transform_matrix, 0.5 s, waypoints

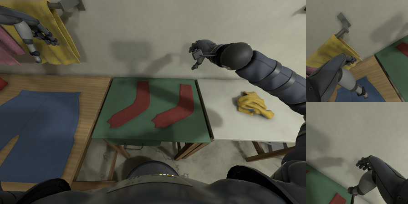R 577 -222 1050, 47 11 -88, 88 -1 47, 72, tips 15 3 125, 21 91 125, 4 91 125, -12 92 122, -27 92 108. L 523 352 1141, 0 0 -100, -100 0 0, 96, tips 15 12 123, 21 -106 124, 4 -106 125, -13 -107 122, -28 -104 102. Base. Head -3 54. Camera 123 -4 1342, 59 -4 -81, -6 -100 0
right matrix: -0.044 0.881 0.470 0.577 0.994 -0.009 0.110 -0.222 0.101 0.472 -0.876 1.050; gripper: 0.072; thumb: 0.015 0.003 0.125; index: 0.021 0.091 0.125; middle: 0.004 0.091 0.125; ring: -0.012 0.092 0.122; little: -0.027 0.092 0.108
left matrix: 0.000 -1.000 0.000 0.523 -1.000 0.000 0.000 0.352 0.000 0.000 -1.000 1.141; gripper: 0.096; thumb: 0.015 0.012 0.123; index: 0.021 -0.106 0.124; middle: 0.004 -0.106 0.125; ring: -0.013 -0.107 0.122; little: -0.028 -0.104 0.102
base: 0.000 0.000 0.000
head: -0.060 0.942

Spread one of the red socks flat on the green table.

right matrix: 0.200 0.980 0.001 0.514 0.980 -0.200 0.001 -0.250 0.001 0.001 -1.000 0.953; gripper: 0.073; index: 0.021 0.090 0.125; little: -0.027 0.092 0.109
left matrix: -0.009 -1.000 0.000 0.521 -1.000 0.009 0.000 0.349 0.000 0.000 -1.000 1.139; middle: 0.004 -0.105 0.125; ring: -0.013 -0.106 0.122
head: -0.057 0.939
